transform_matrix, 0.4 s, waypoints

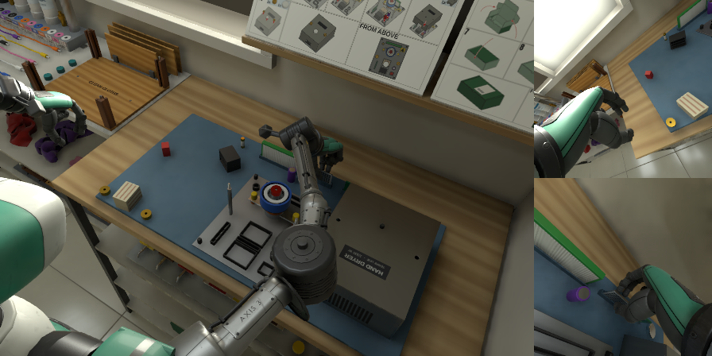R 736 -302 56, -5 -26 -96, 98 -19 0, 18, tips 15 31 124, 24 64 125, 6 63 125, -10 41 66, -22 39 60. L 518 268 170, -1 -1 -100, -99 16 0, 34, tips 15 -22 124, 24 -71 125, 6 -72 126, -10 -40 66, -22 -39 59. Base. Camera 20 -381 811, 63 20 -75, 34 -94 4
right matrix: 0.183 0.982 -0.050 0.736 0.946 -0.190 -0.262 -0.302 -0.267 0.000 -0.964 0.056; gripper: 0.018; thumb: 0.015 0.031 0.124; index: 0.024 0.064 0.125; middle: 0.006 0.063 0.125; ring: -0.010 0.041 0.066; little: -0.022 0.039 0.060
left matrix: -0.165 -0.986 -0.005 0.518 -0.986 0.165 -0.005 0.268 0.006 0.004 -1.000 0.170; gripper: 0.034; thumb: 0.015 -0.022 0.124; index: 0.024 -0.071 0.125; middle: 0.006 -0.072 0.126; ring: -0.010 -0.040 0.066; little: -0.022 -0.039 0.059
base: 0.000 0.000 0.000

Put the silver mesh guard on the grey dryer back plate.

right matrix: 0.183 0.982 -0.050 0.735 0.946 -0.190 -0.261 -0.302 -0.266 0.001 -0.964 0.055; gripper: 0.011; thumb: 0.015 0.034 0.124; index: 0.024 0.060 0.125; middle: 0.006 0.059 0.125; little: -0.021 0.039 0.060
left ring: -0.010 -0.040 0.065; little: -0.021 -0.039 0.059
